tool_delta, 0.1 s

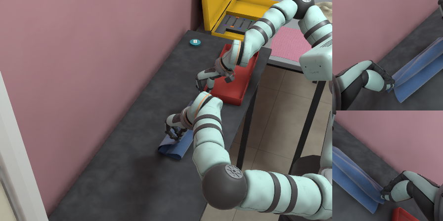R 134 895 1062, -4 99 -14, -90 3 43, 0, tips 12 34 105, 18 40 105, 2 39 105. L 45 894 874, 9 99 12, 90 -3 -43, 0, tips 13 -35 105, 19 -41 105, 3 -41 105. Base. Camera 978, 1 67 74, 100 -1 0

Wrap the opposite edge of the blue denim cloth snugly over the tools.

R497484527507500501500t504529486i497481490m503492496 L495516527493500499500t503473486i496517491m501507496 B500500500
